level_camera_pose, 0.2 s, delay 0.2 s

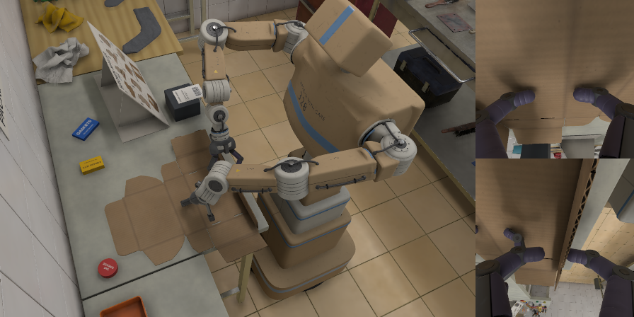R 16 1133 776, 18 89 -42, 90 3 44, 25, tips 0 -20 129, 0 21 129. L -81 1185 710, -19 89 41, -91 0 -41, 47, tips 0 31 131, 0 -32 130. Base. Camera 1189, 4 80 60, 100 -5 0
R504783444518589458590503544025t500500500i500500500 L480796427481589541409500459047t500500500i500500500 B500500500

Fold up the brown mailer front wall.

R508784446518590460590501543011t500506498i500491497 L480798428481589541409500459053t500501502i500494503
